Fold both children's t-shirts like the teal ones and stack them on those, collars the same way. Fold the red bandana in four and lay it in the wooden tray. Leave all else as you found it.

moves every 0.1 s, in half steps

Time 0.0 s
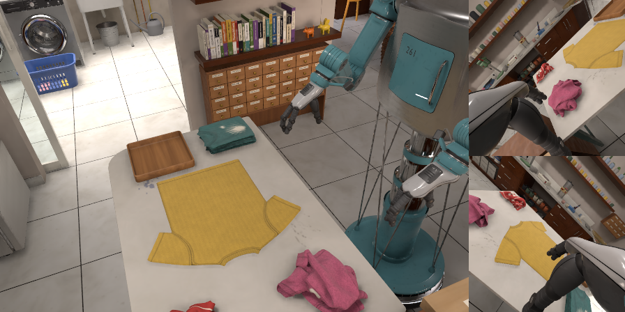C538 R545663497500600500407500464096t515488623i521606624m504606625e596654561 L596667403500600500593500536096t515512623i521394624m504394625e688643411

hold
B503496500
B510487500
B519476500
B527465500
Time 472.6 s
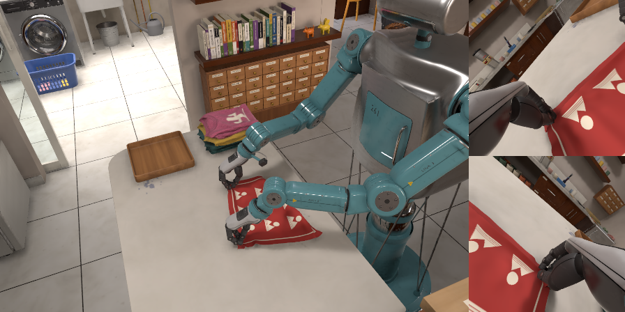C538 R484722495499600500401499489000t519543622i523557624m504550622e560685548 L491722432499600500599501510000t513454624i521452625m505453625e587672422

R503510501 L503510498
Rt500522489m500497499
R504510499t501522489
hold
R504508499 L503512498
Rm501495499
hold
R503510501i492484493m501495498
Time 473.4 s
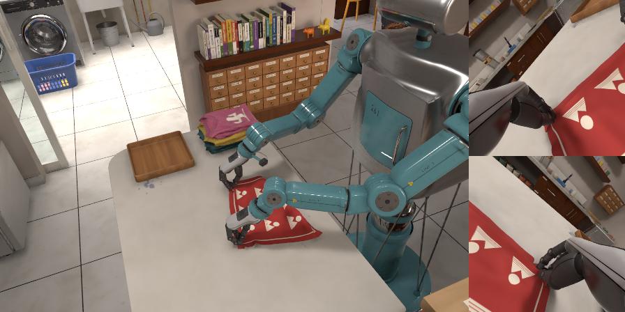C538 R484722495499600500401499489000t517545622i528554625m504551623e560685548 L491722432499600500599501510000t513454624i521452625m505453625e587672422

hold
Rt502522489
Ri497481491
hold
L500502500500500500500t505472486
L500504500t504479490i498514493m500507496
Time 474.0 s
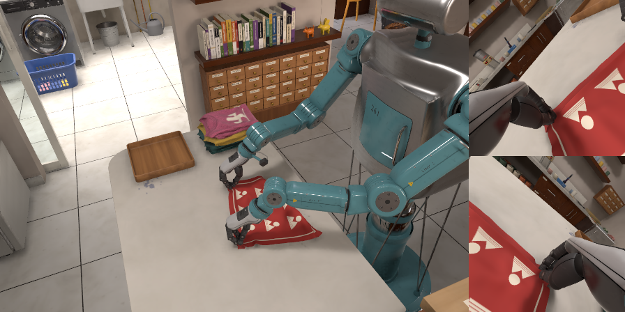C538 R484722494499600500401499489000t515545622i522556625m504552623e560685548 L491722432499600500599501510000t513454624i521452625m505453625e587672422

L502508499501498497500t503491496i499506497m500502498e498498494
Lt502507500i500493500m500493499e498494489
L503506498t502504501i500496501m500496500
L502502499501500497500t502509501i500492500m500492500
L502500499m500496501e497494488
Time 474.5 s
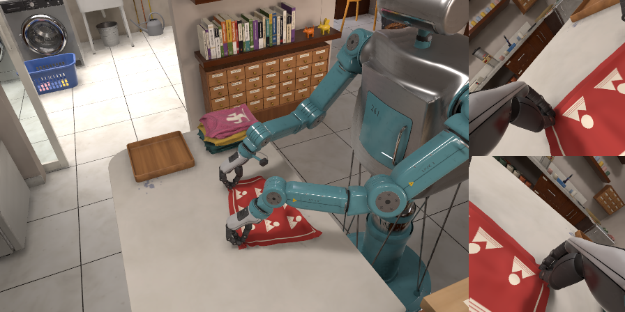C538 R484722494499600500401499489000t515545622i522556625m504552623e560685548 L491722432500600500599500511000t514460624i521446625m504446625e587671421

L499500498t503514500i500488499m500492500
L501498497t502509500i500497500m500498500
L500496500t501512499i500495500m500494500
L500496500t499505500i500498501
L500494500t499506500i500492500m500490500
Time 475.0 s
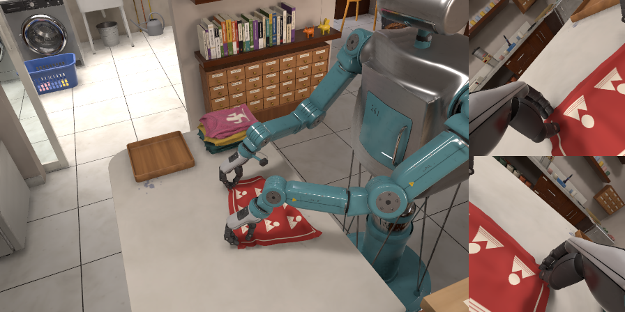C538 R484722494499600500401499489000t515545622i522556625m504552623e560685548 L492721432501600500599499511021t516474624i521437625m504438625e586670419

L500494500t499500500i500496500m500495500
L500496500t499504500i500492500m500492500
L501496502t499501500i500497500m500497500
L501494502t500507500i500493500m500492500
L500494500t500508500i500492500m500491500
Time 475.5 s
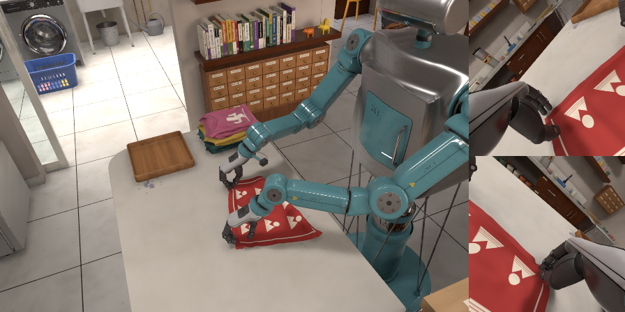C538 R484722494499600500401499489000t515545622i522556625m504552623e560685548 L492719432501600500599499511036t515479624i521428625m504427625e587671419

L500496500m500493500
L500496500
hold
hold
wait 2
L497508502
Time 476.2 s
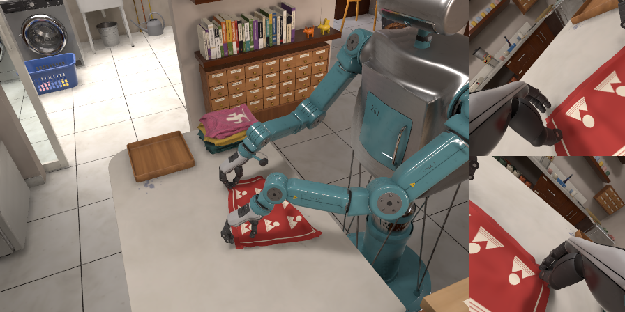C538 R484722494499600500401499489000t515545622i522556625m504552623e560685548 L492719432501600500599499511047t515484624i521422625m504422625e587671418

L495514503
L493516504
L495514503
hold
L498504501501500502500
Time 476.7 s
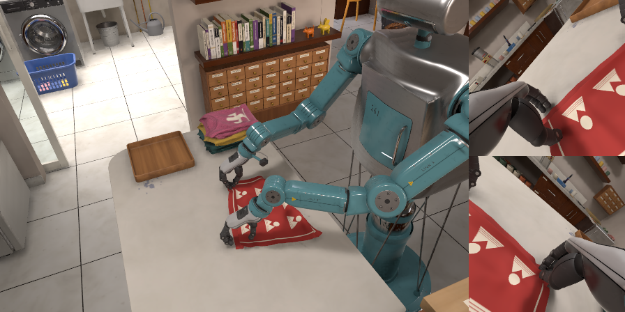C538 R484722494499600500401499489000t515545622i522556625m504552623e560685548 L491722433501600500599499511047t515484624i521422625m504422625e586670420

L498502501
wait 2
L498502501
L498506501
L500508500
L500508500
